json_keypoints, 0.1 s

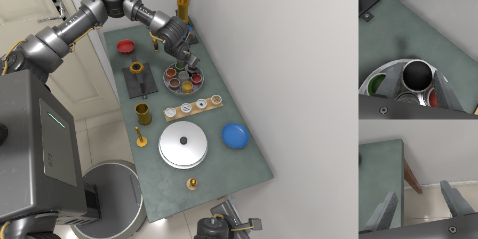R 571 -339 997, 64 7 -77, 10 -99 0, 70. L 681 324 950, 51 25 -82, 44 -90 0, 49. Base. Camera 368 -295 1697, 17 42 -89, 94 -34 2
{"right": {"points": [494.7, -347.4, 1088.7, 566.7, -294.5, 996.8, 576.1, -384.3, 996.8]}, "left": {"points": [619.8, 294.1, 1048.8, 696.1, 292.9, 950.0, 665.8, 355.2, 950.1]}, "base": [0.0, 0.0, 0.000]}

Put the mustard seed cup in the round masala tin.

{"right": {"points": [494.9, -347.0, 1088.8, 567.0, -294.1, 996.9, 576.3, -383.9, 996.8]}, "left": {"points": [619.5, 294.6, 1024.5, 694.5, 296.4, 925.8, 667.0, 352.7, 925.8]}, "base": [-0.1, 0.0, 0.000]}
